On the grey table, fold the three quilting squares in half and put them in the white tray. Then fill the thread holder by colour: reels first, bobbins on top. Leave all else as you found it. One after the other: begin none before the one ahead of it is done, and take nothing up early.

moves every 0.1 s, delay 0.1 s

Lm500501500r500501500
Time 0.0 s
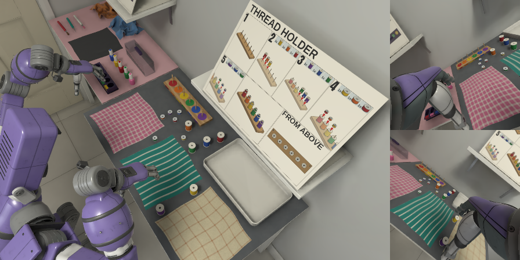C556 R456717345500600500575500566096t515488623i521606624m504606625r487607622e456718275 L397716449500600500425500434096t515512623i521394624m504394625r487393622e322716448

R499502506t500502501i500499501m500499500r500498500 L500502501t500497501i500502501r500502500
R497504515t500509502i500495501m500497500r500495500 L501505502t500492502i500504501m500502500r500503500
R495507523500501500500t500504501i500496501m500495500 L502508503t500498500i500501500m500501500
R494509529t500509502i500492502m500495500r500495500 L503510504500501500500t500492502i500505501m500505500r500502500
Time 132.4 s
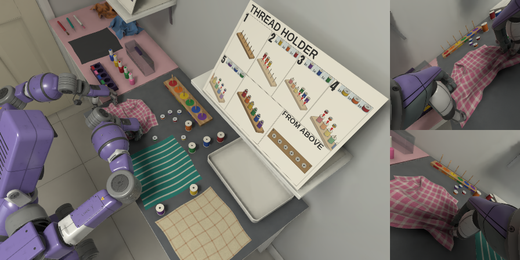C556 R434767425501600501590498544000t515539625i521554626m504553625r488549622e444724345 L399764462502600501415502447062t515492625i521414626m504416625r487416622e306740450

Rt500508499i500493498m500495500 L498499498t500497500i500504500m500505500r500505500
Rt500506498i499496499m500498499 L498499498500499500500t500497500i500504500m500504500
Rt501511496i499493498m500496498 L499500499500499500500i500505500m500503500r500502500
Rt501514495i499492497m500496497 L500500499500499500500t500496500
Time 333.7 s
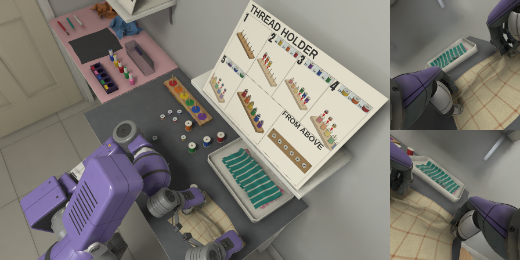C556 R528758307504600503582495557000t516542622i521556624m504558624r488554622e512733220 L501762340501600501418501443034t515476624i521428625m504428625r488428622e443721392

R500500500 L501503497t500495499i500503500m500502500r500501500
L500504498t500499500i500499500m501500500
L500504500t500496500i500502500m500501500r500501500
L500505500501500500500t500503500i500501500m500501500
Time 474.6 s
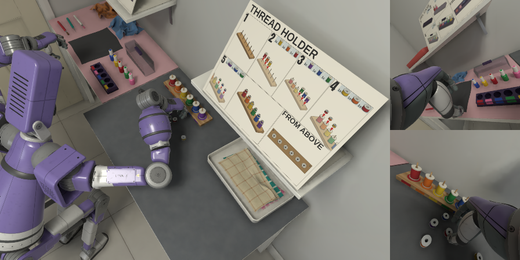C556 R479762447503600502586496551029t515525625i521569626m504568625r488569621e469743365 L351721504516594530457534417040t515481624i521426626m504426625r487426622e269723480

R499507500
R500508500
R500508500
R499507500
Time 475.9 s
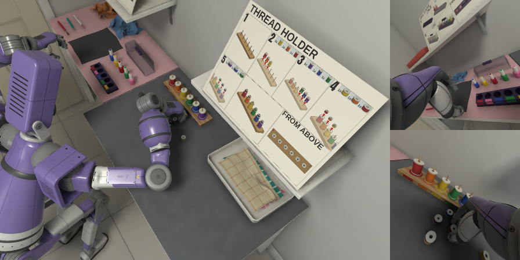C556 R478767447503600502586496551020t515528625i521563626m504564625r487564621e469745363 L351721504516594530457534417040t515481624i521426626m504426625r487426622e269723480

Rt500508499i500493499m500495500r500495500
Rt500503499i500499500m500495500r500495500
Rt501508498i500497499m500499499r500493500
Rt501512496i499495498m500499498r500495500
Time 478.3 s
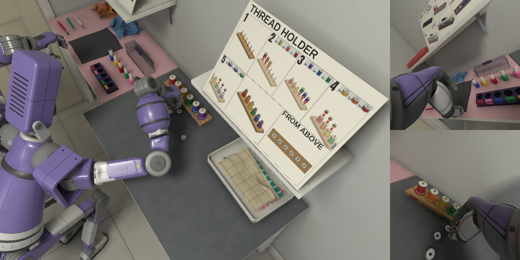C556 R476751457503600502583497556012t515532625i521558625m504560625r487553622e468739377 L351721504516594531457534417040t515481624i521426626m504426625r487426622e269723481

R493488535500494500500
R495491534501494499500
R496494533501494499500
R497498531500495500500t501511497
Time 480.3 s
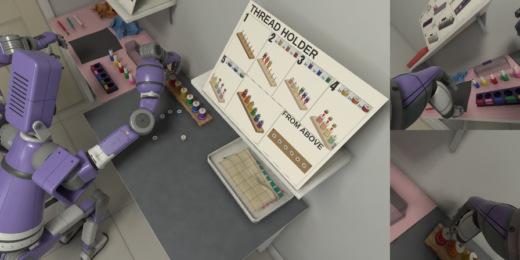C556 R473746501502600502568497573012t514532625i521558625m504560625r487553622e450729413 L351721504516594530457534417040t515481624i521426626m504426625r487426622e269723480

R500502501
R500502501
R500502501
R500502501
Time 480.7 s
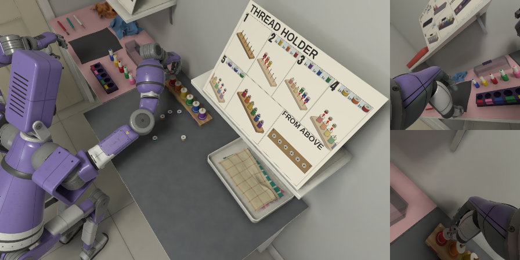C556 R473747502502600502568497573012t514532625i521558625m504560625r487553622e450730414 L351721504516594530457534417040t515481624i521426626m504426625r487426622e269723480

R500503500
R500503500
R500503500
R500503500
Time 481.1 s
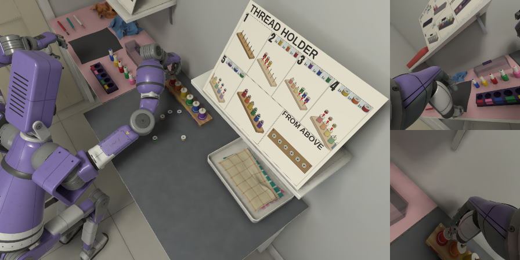C556 R473748502502600502568497573012t514532625i521558625m504560625r487553622e450730414 L351721504516594530457534417040t515481624i521426626m504426625r487426622e269723480

R500504500
R500504500
R500504500
R500503500
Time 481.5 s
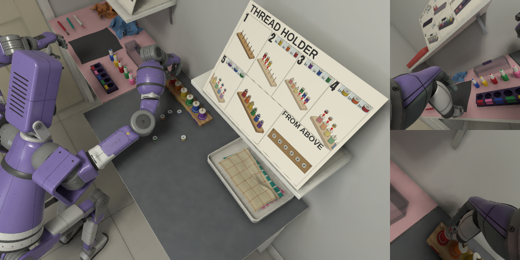C556 R473749502502600502568497573012t514532625i521558625m504560625r487553622e451731413 L351721504516594530457534417040t515481624i521426626m504426625r487426622e269723480

R500503500
hold
hold
hold
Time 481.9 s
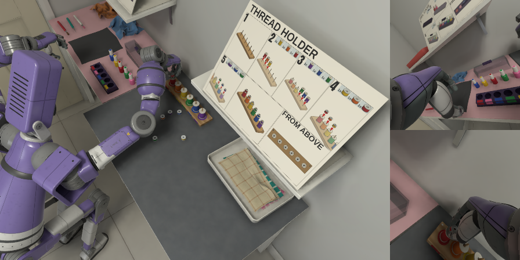C556 R473750502502600502568497573012t514532625i521558625m504560625r487553622e451732413 L351721504516594530457534417040t515481624i521426626m504426625r487426622e269723480

R500502500
R500504500
R500505500
R500504500
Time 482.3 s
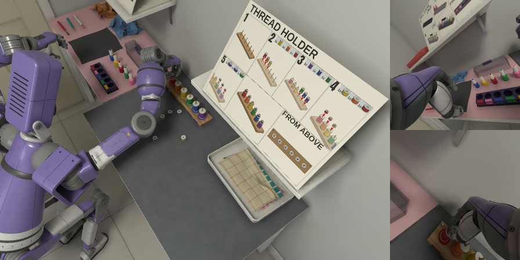C556 R473752502502600502568497573012t514532625i521558625m504560625r487553622e451732413 L351721504516594530457534417040t515481624i521426626m504426625r487426622e269723480

R500503500
hold
R500501500
hold
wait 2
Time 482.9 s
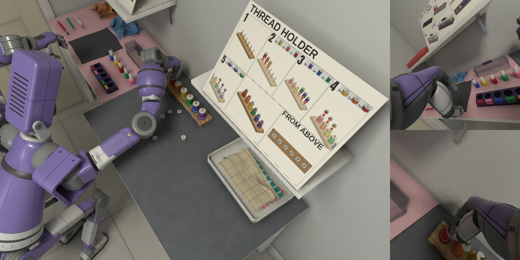C556 R473753502502600502568497573012t514532625i521558625m504560625r487553622e452733413 L351721504516594530457534417040t515481624i521426626m504426625r487426622e269723480

Rt501505499i500497499m500498499
Rt500501500i500499500m500499500
Rt500499500i500501500m500501500r500501500
Rt500499500i500502500m500502500r500502500
Rt500498500i500502500m500503500r500503500
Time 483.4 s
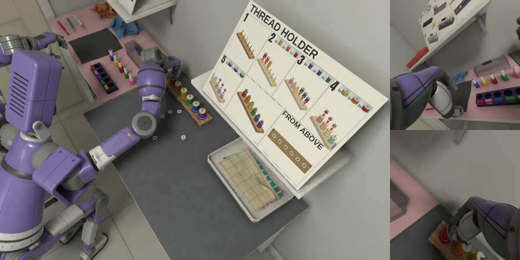C556 R473753502502600502568497573014t514530625i521559626m504561625r487553622e452733413 L351721504516594530457534417040t515481624i521426626m504426625r487426622e269723480

Rt500497500i500503500m500503500r500504500
Rt500495500i500507500m500505500r500509500
Rt501497500i500507500r500509500
Rm500503500r500509500
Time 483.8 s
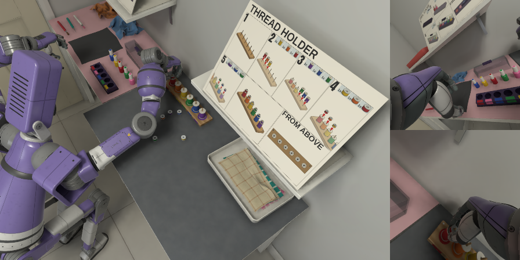C556 R473753502502600502568497573022t514527625i521563625m504565625r487559621e452733413 L351721504516594530457534417040t515481624i521426626m504426625r487426622e269723480

hold
Rr500503500
hold
hold
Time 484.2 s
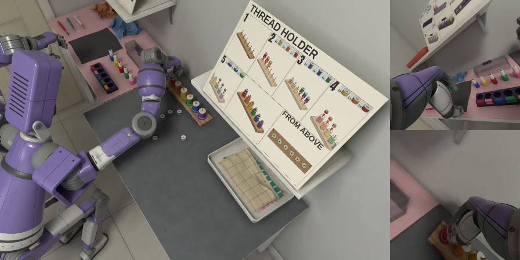C556 R473753502502600502568497573027t515525625i521568625m504568625r487568621e452733413 L351721504516594530457534417040t515481624i521426626m504426625r487426622e269723480

R500498500
R500496500
R500494500
R500492500
R500490500
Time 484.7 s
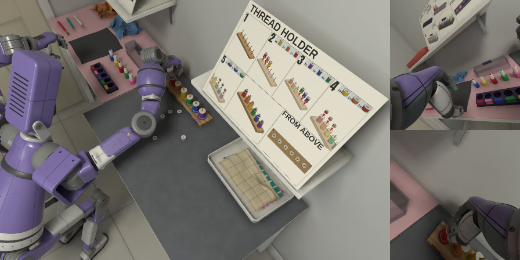C556 R473751502502600502568497573027t515525625i521568625m504568625r487568621e451732413 L351721504516594530457534417040t515481624i521426626m504426625r487426622e269723480

R500489499
R499490498
R499492499
hold
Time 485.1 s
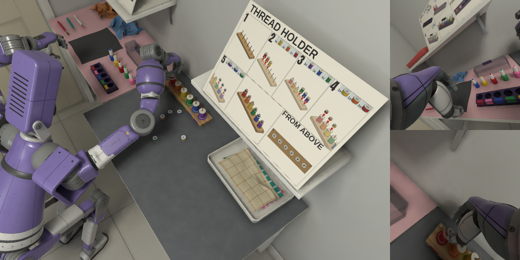C556 R473747502502600503568496573027t515525625i521568625m504568625r487568621e451730413 L351721504516594530457534417040t515481624i521426626m504426625r487426622e269723480

hold
hold
R498500493
R496499485500501500500
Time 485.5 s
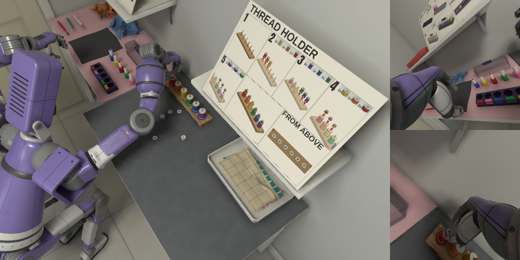C556 R472746502502600502568497573027t515525625i521568625m504568625r487568621e450729414 L351721504516594530457534417040t515481624i521426626m504426625r487426622e269723480

R495498478
R493499474500502500500
R493499470
R493499469500502500500
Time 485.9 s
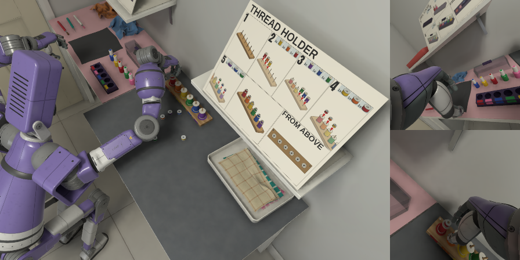C556 R470746493503600503569496572027t515525625i521568625m504568625r487568621e456731406 L351721504516594530457534417040t515481624i521426626m504426625r487426622e269723480

R493502467499503501500
R494505466499503501500
R495509462500503501500
R495512461500503500500
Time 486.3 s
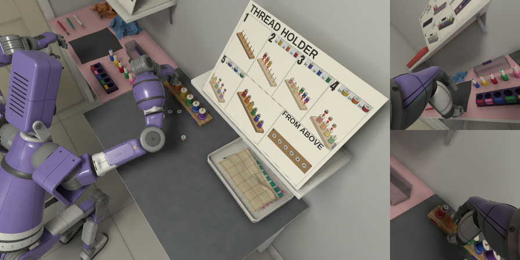C556 R467746479503600503572496569027t515525625i521568625m504568625r487568621e462734395 L351721504516594530457534417040t515481624i521426626m504426625r487426622e269723480

R495514460499503500500e511514468
R495516463499503501500
R496516469499503501500
R497514474499503501500
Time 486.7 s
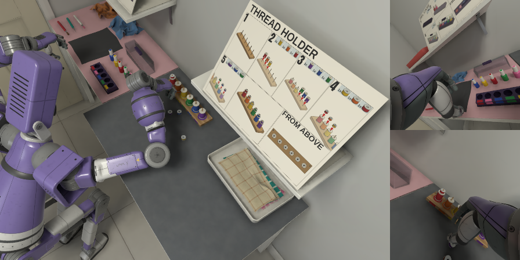C556 R465752463503600503575496566027t515525625i521568625m504568625r487568621e467740382 L351721504516594530457534417040t515481624i521426626m504426625r487426622e269724481

R498513481
R498513486500501500500
R499512489500501500500
R499512491
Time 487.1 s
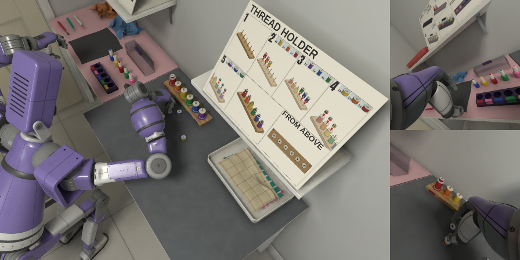C556 R464758454503600503577496564027t515525625i521568625m504568625r487568621e469742373 L351721504516594530457534417040t515481624i521426626m504426625r487426622e269723481

R499510494
R500507496
R500503498500501500500
hold
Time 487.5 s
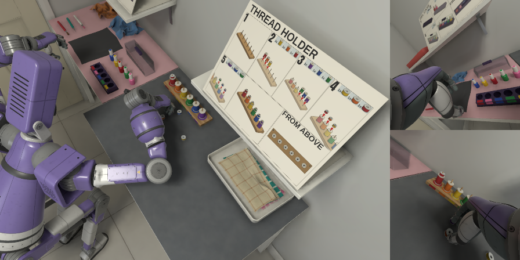C556 R464762451503600502577496563027t515525625i521568625m504568625r487568621e469744369 L351721504516594530457534417040t515481624i521426626m504426625r487426622e269723481

hold
hold
R500502500
R499504500
R499506500
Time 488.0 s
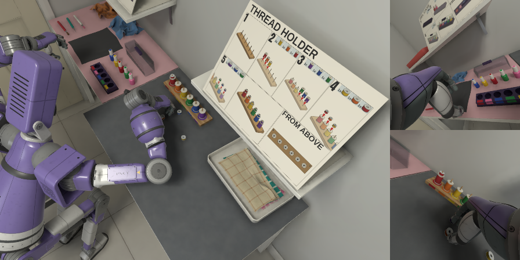C556 R464762451503600502578496563027t515525625i521568625m504568625r487568621e469744369 L351721504516594530457534417040t515481624i521426626m504426625r487426622e269723481

R500506500
R500507500
R500507499
R500506499
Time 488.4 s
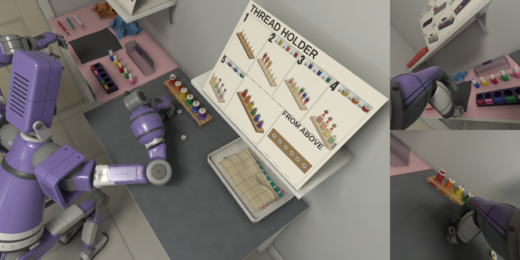C556 R464765451503600502578496563027t515525625i521568625m504568625r487568621e469745368 L351721504516594530457534417040t515481624i521426626m504426625r487426622e269723481

R499505500
R499505500
hold
R500501500
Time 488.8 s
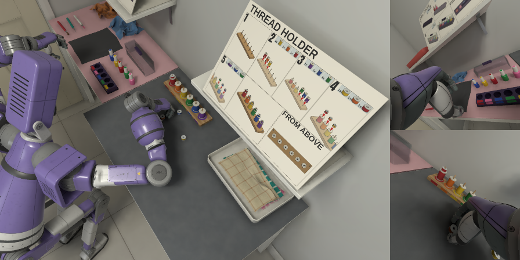C556 R463767451503600502578496563027t515525625i521568625m504568625r487568621e469746368 L351721504516594530457534417040t515481624i521426626m504426625r487426622e269723481

Rt500505499i500497500m500497500r500497500
Rt500507500i500495500m500495500r500495500
Ri500495500m500495500r500495500
Rt500505500i500495500m500495500r500495500
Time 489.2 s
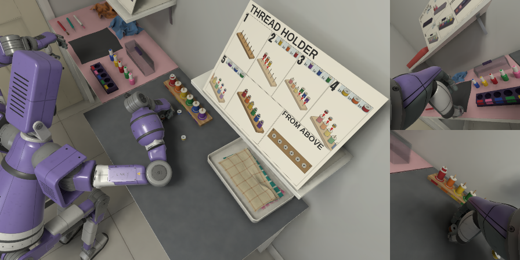C556 R463767451503600502578496563020t515529625i521564626m504564625r487564622e469746368 L351721504516594530457534417040t515481624i521426626m504426625r487426622e269723481

Rt500507499i500495500m500495500r500495500
Rt500507499i500494500m500495500r500495500
Rt500503499i500499500m500499500r500494500
Rt500507498i500497499m500499499
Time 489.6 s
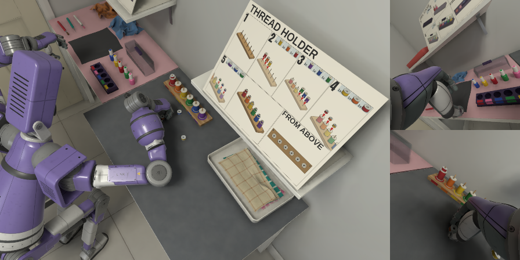C556 R463767451503600502578496563014t515531625i521560626m504560626r487558622e469746368 L351721504516594530457534417040t515481624i521426626m504426625r487426622e269723481

Rt501512496i500495497m500497498
Rt501514496i500493497
Rm500496498
Ri499493498
